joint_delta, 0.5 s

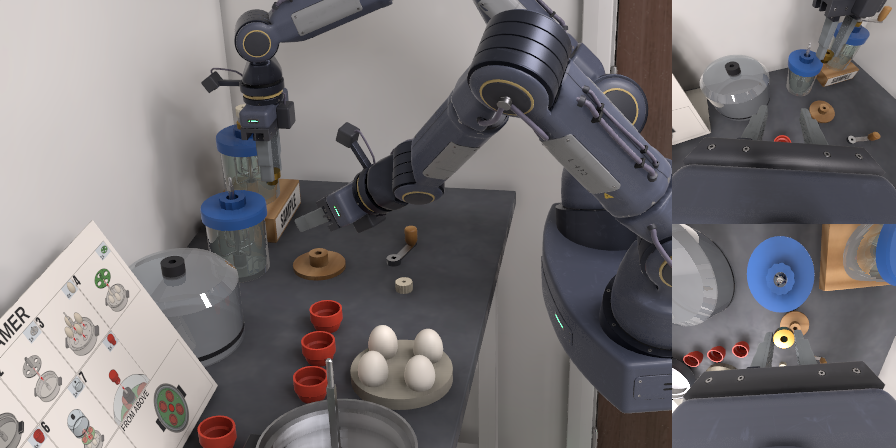R joints -4 42 -9 67 -15 71 19, 583 -261 194, 0 0 -100, -28 -96 0, 29. L joints -9 40 22 116 -160 22 -51, 511 -71 201, 63 -57 -53, -67 -75 0, 46. Torso joints 578. Base. Camera 479 1388 951, 0 -89 -47, -100 3 -7

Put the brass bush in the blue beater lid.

R542626533218495643320472 L505498504501495495500500 B500500500
